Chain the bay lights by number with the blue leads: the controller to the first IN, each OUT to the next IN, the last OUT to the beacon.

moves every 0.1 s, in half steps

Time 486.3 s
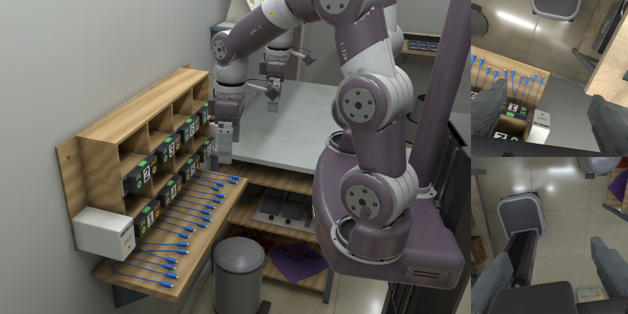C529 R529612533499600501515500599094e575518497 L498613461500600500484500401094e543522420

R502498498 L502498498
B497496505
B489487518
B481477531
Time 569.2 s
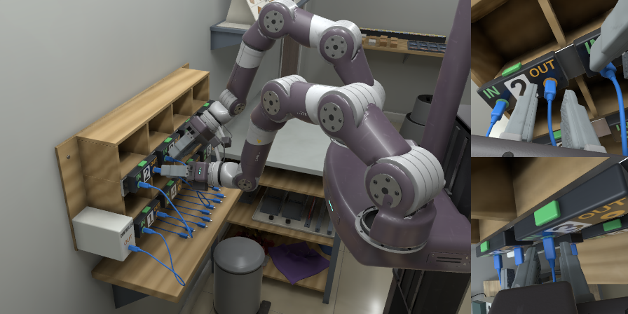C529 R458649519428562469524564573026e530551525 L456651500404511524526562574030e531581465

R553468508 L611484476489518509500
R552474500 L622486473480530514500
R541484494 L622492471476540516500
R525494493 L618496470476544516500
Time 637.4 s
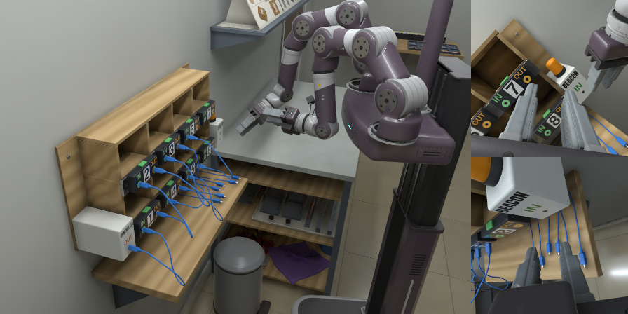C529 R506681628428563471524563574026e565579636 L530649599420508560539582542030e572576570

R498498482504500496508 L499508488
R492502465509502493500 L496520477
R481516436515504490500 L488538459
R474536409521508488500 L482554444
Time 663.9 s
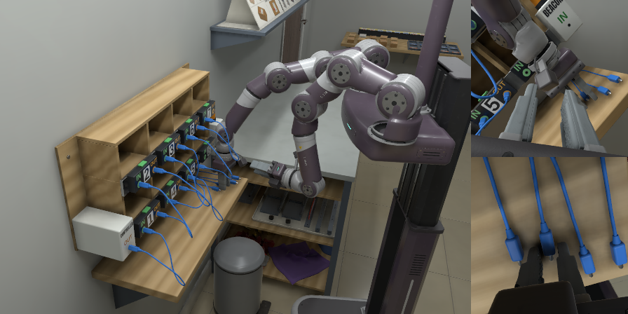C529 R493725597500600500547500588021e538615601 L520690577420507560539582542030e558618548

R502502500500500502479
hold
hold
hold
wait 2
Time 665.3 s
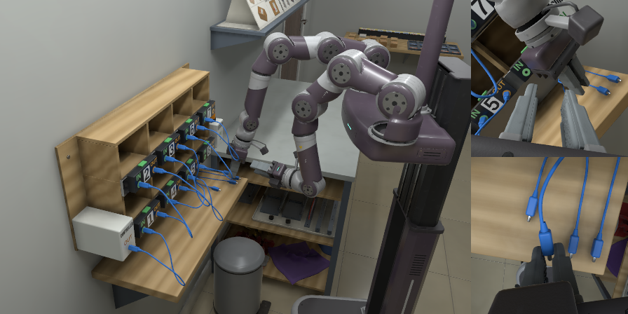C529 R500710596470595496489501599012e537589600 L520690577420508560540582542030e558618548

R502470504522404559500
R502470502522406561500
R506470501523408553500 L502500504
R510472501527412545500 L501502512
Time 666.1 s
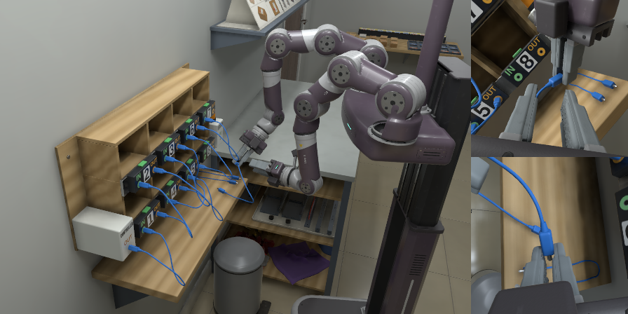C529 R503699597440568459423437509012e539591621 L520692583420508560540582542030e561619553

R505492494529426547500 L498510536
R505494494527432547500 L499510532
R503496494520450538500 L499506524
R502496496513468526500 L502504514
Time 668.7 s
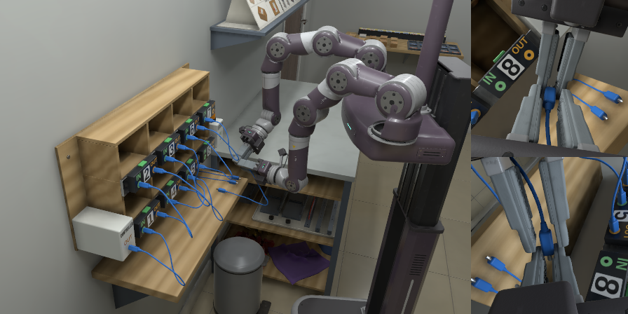C529 R504698596444558441461418458012e542596630 L509698594420508559539581543022e561625555

hold
hold
hold
hold
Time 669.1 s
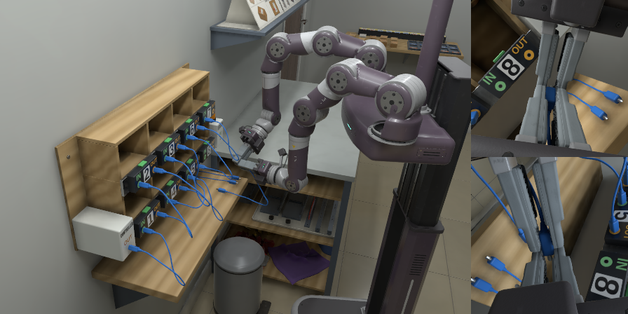C529 R504698596444558441461418458012e541596630 L509698594420508559539581543012e561625555

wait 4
L502496496
hold
hold
hold
R502500498500500500516
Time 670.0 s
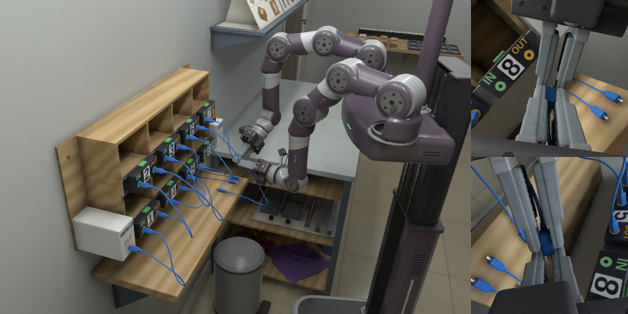C529 R504698596444558441461418458012e541596630 L509698594420508560540582542012e561624555

hold
hold
hold
R502494504502502502500
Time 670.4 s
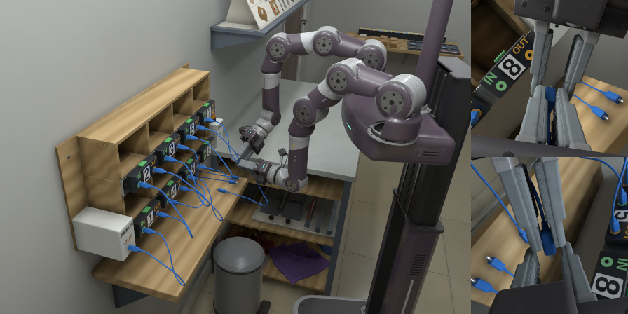C529 R504698596444558440461418458028e541596630 L509698594420507559539581543012e561625555

R500488516
R501484530504510500500 L497500490502500498500
R502484540503522492500 L492502477507500493500
R503490543498544480500 L481504454514502485500
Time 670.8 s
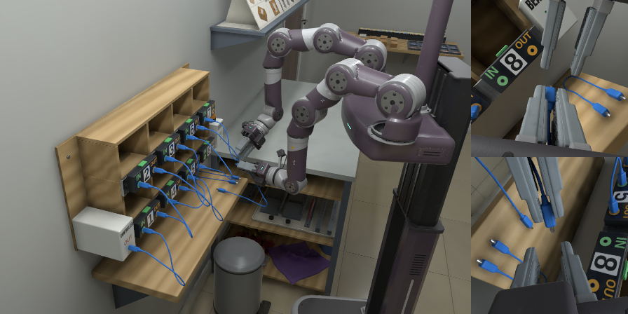C529 R504696604439560449453420462028e543593633 L508698591420508560542578545012e560625553

R506498541494570465500 L470506426525502476500
R507504531488588459500 L462510405531504469500
R506508517482600462500 L457512397534504465500
R502514500477606471500 L457512399534504465500
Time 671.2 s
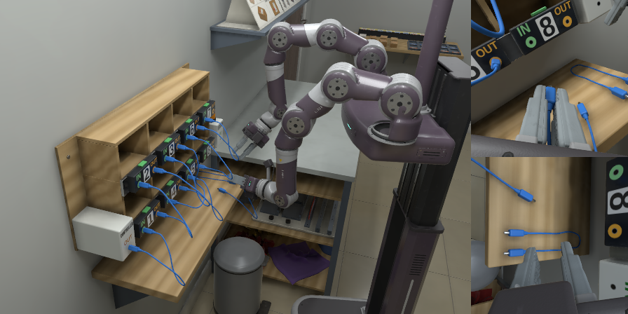C529 R504697610435574483424437514028e541586623 L499701571424512564559554560012e550625535

R498518482474608483500 L458510403532504467500
R495522467472608497500e484522364 L464508420527502475500
R494522461471608511500e493534358 L476504443518502482500
R494522459470606519500 L489502469511502489500
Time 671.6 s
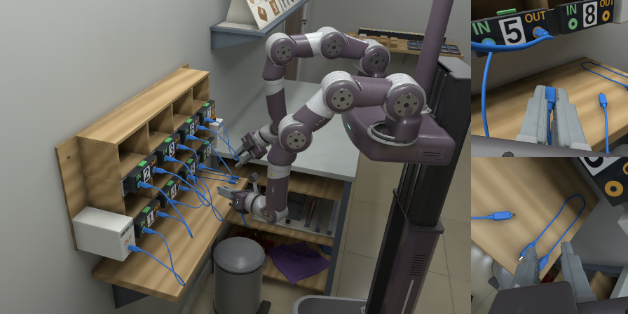C529 R503702603435574517461448576028e539589596 L492703556428513568568532566012e545627516

R494522459469604527500 L497498490
R495522457465602526514 L500496500
R499526454457600522500
R501526452452598517500
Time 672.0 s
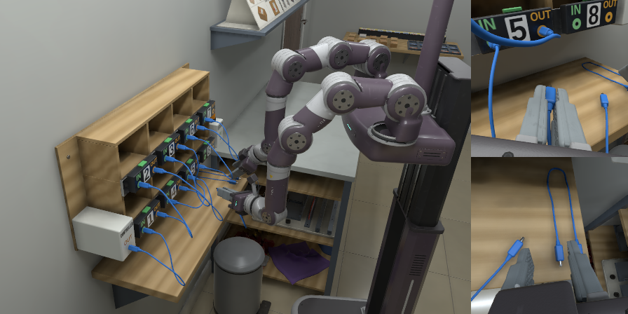C529 R501707593446573542534474590042e544597575 L492703555428513568569531566012e544627515

R501526452450594515500
R501522458459580512500
R501516472473558507500
R503508486485532504500
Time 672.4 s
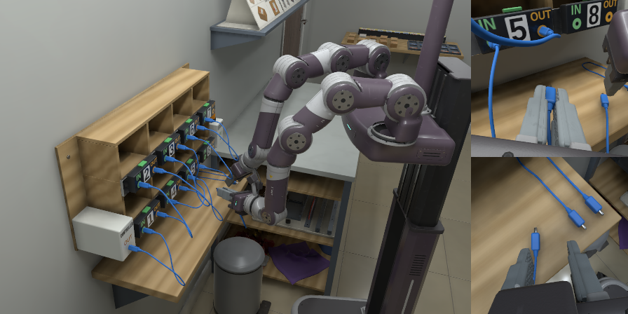C529 R501712586462581545575498567042e545600571 L492703555428513568569531566012e544627515

R504502496494512501500
hold
R502498502
R502498502500500500500
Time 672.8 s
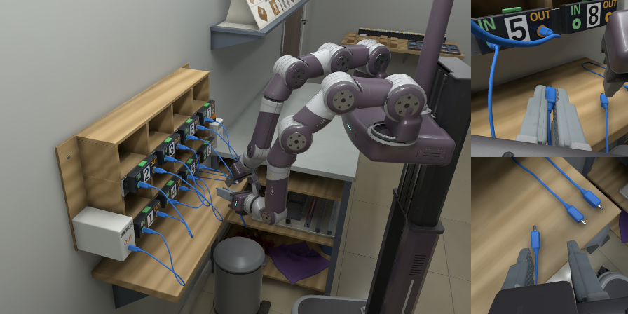C529 R501712585465582545578500562042e545600571 L492703555428513568569531566012e544627515

hold
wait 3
R504498504 L504498504
hold
hold
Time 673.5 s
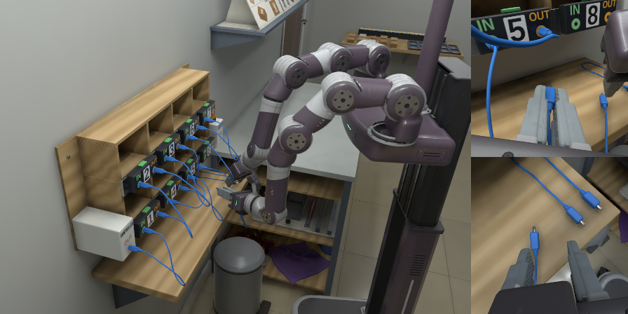C529 R501712585465582545578500562042e545600571 L492703555428513568569531566012e545627515

R502498502
hold
R500502502500498500486
R486520502500492500500
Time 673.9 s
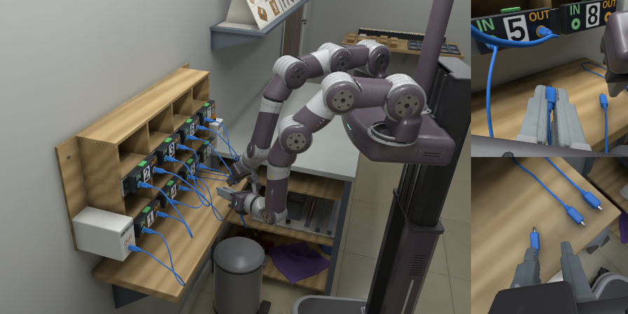C529 R501713586464582544577500563028e545601571 L492703555428513568569531566012e545627515

R472540503500486502500
R465550506498484502500
R465548506498484502500
R477530506500488502500
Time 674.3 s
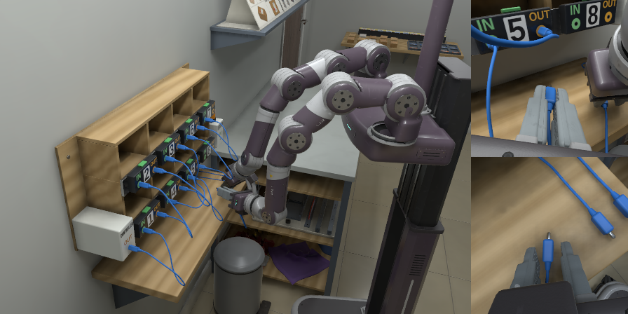C529 R493723587459582540570500571028e544612575 L492703555428513568569531566012e545627515

R492514503
hold
hold
R502502502500500498472
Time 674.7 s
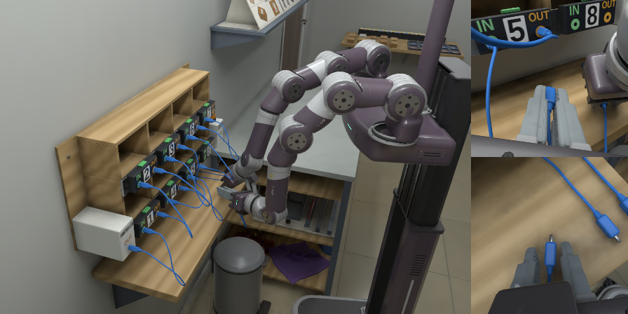C529 R493723587458582540569501572028e545614576 L492703555428513568569531566012e545627515

hold
hold
R504502502
hold
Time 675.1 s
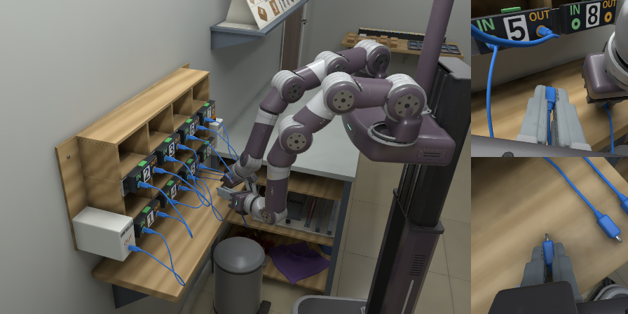C529 R492723587459582540569500572012e545614576 L492703555428513568569531566012e545627515

hold
hold
hold
R506494503500500502500 L514498498
R508484503499498506500 L531498491
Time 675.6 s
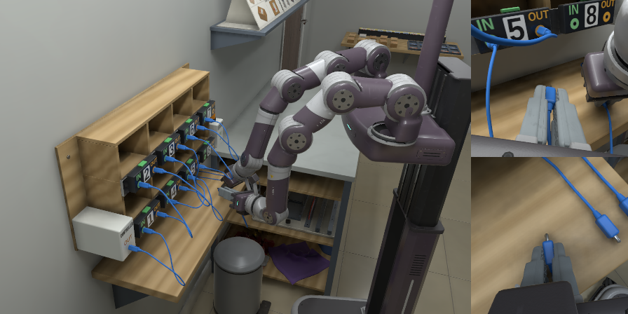C529 R493723587457581540569501572012e545614575 L494703555428513568568531566012e545627515

R509468507499494510500 L556498482
R514456516501492512500 L581496478500500500500
R512448534501490510500 L594492484
R511442549501486506500 L595488498
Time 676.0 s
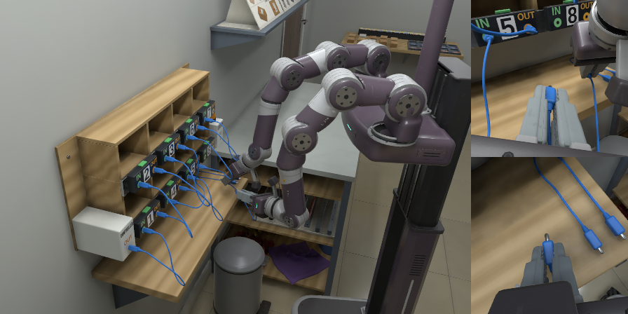C529 R495713591449578536564506577012e543604577 L511702551428514568568531566012e547625511

R506426559495482506500 L582480527498496502500
R504410561487480505500 L562470555496492504500
R504400559483480506500 L545466571489484507500
R502394555483480508500 L530466576485478510500
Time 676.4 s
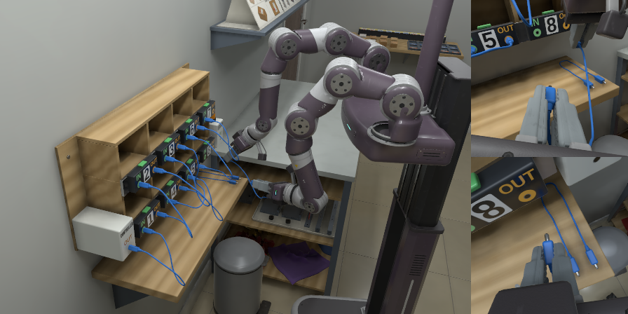C529 R495694604441578521551516584012e541584591 L522696562422515561562537570012e551621528

R500390538481480512500 L512464578483474512500
R500390522476482516500 L494464576482472514500
R498388504472486517500 L463472566483470512500
R495388493468488519500 L434482553483468510500
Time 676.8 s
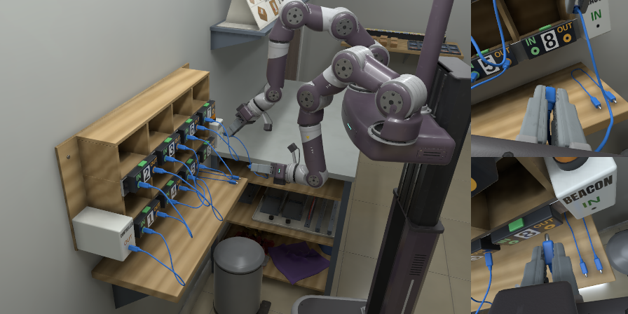C529 R495670608431573500538536585012e547563606 L517690577410514542543551574012e563614557

R493392487468486515500 L411490539485470510500
R493400487467486511500 L404496528485472508500
R495424489467486507500 L405498526487480507500
R497448492472488503500 L413498525492486503500
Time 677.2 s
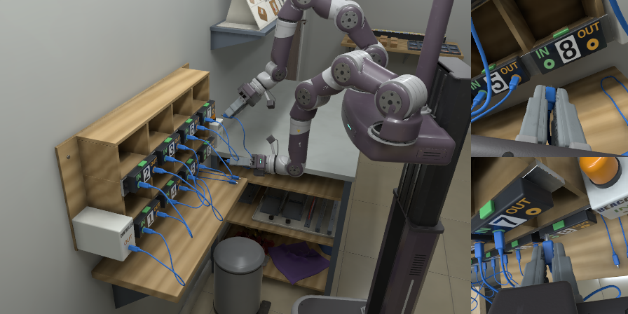C529 R495653606428566477528558577012e556549616 L497689584404511524526561575012e562614562

R501472492478490502500 L436498519
R501488494486492502500 L459496512
L479496504
L494498499
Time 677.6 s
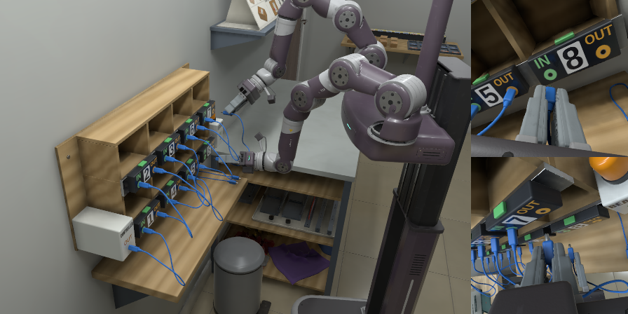C529 R495650606429563468524564573012e557548620 L489689587403511523525562575012e559616561

R502498496500500500500
hold
hold
R500498498
hold
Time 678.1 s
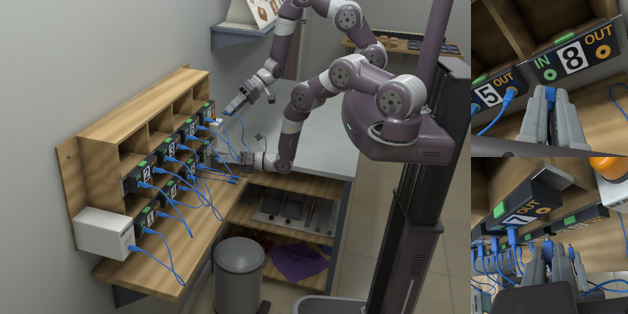C529 R495650605429563468524564573012e557548620 L489689587403511523525561575012e559616561

R500498496
R499498494 L501498494
hold
hold
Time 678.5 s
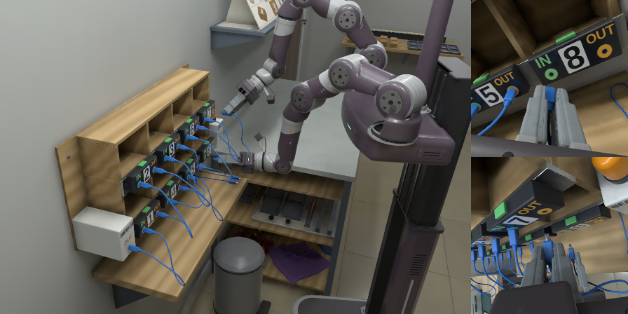C529 R494650605429563468524564573012e557549619 L489689586403511523525561575012e559616561

hold
R492498503 L490498503
R479498508 L477498508
R473498511 L471498511
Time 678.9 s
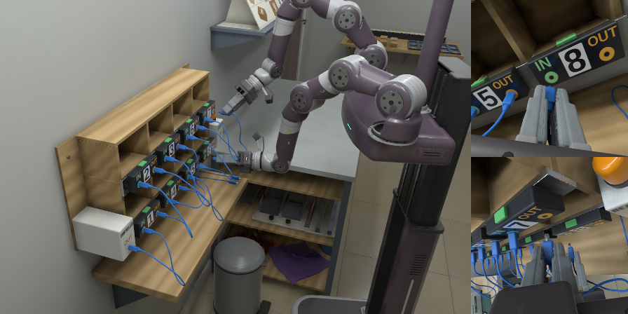C529 R492650606429563468524564573012e556549620 L487689587403511523525561575012e558617560

R475500509 L473498511
R479498508 L477498508
R481496506 L481496504
R483498504 L483496504
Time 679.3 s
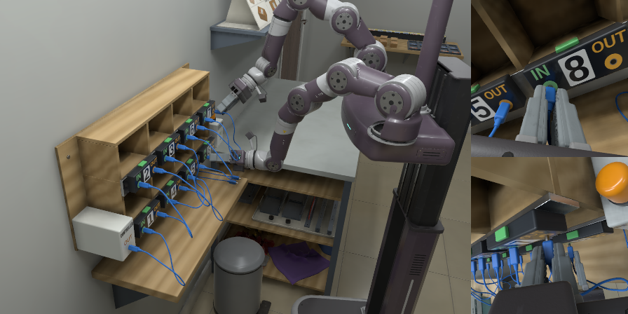C529 R487651608429563468524564573012e555551621 L481689589403511523525562575012e557618560

R479498506 L481498506
R471498507 L475498509
R467498509 L471498509
R471498507 L475498509
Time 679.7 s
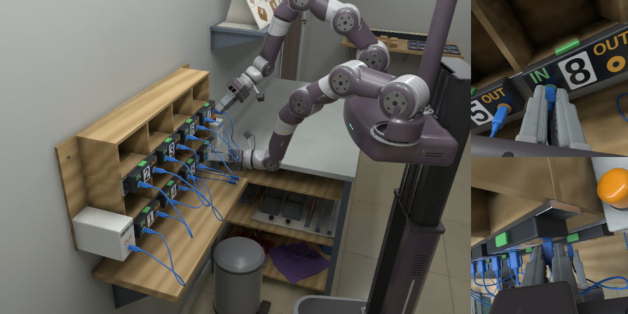C529 R486651609430564467524564573012e554552622 L480689590403512522525562575012e556620559

R473498507 L477496508
hold
hold
R469498509 L473498509
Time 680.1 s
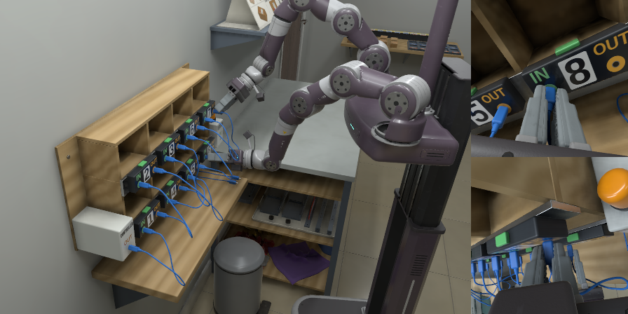C529 R486650609430564467524564573012e553552622 L480689590403512523525562575012e556620559

R467498511 L469498511
R465498510 L467498511
L469498511
R481496504 L485496504
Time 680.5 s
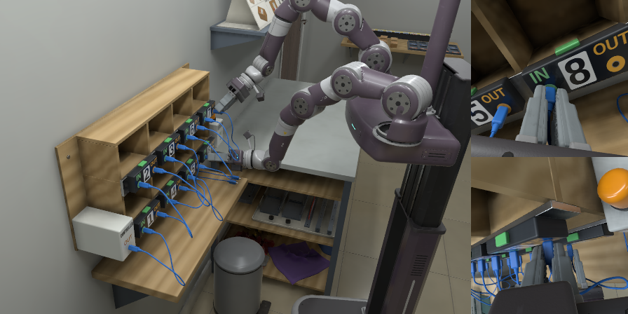C529 R486650609431564467524564573012e553553622 L480689590403512523525562575012e556621559

R500496500 L502496498
R504496498 L506496499
hold
L504496498
